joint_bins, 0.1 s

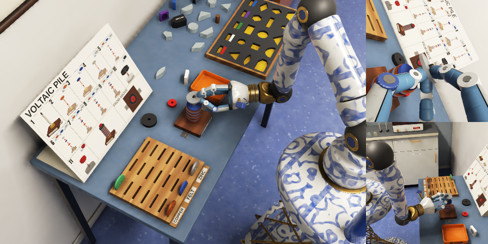R joints 20 54 6 130 -64 -83 55, 528 110 126, 67 74 -7, 67 -55 50, 1, tips 0 -7 146, 10 6 146, -6 2 146. Torso joints 570. Base. Camera -32 725 1171, 42 -40 -82, -69 -72 0

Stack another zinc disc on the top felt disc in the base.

128 132 128 126 128 127 126 7 128 128 128 128 128 128 128 128 128 128 128 128 128
